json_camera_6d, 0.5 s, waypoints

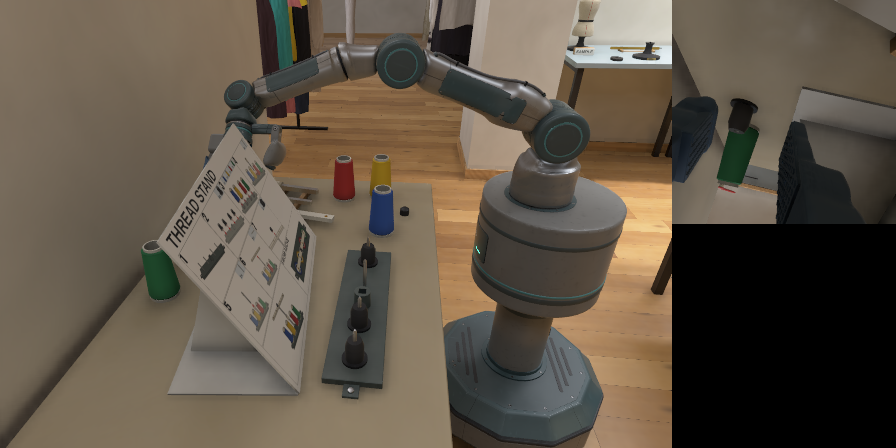R -242 -60 1046, -9 94 -32, 99 5 -14, 46. Base. Camera 558, -2 -86 -51
{"arm": {"position": [-0.242, -0.060, 1.046], "rotation": [0.113, 0.330, 0.937, 0.989, 0.049, -0.137], "gripper": 0.046}, "base": [0.000, 0.000, 0.000]}

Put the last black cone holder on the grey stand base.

{"arm": {"position": [-0.242, -0.061, 1.046], "rotation": [0.113, 0.330, 0.937, 0.989, 0.049, -0.137], "gripper": 0.046}, "base": [0.018, 0.041, 0.000]}
